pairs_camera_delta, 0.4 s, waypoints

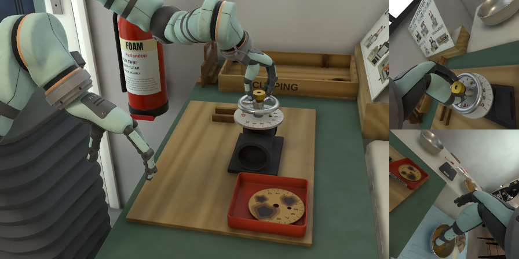R -108 49 641, 4 86 51, 92 16 -35, 81, tips 13 -10 103, 18 89 104, 3 90 105. L 140 -79 954, 5 86 51, -84 32 -45, 32, tips 13 -17 104, 18 -62 105, 3 -62 106. Base. Camera 599, -5 -86 -51

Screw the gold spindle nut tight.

R: position x=+0 y=+0 z=+0 | L: position x=-1 y=+0 z=-1 rotation rx=+0.9 ry=+15.0 rz=+9.4 grip=-11 thumb thumb_x=-1 thumb_y=-2 thumb_z=+0 index index_x=+0 index_y=+8 index_z=+0 middle middle_x=+0 middle_y=+8 middle_z=-1
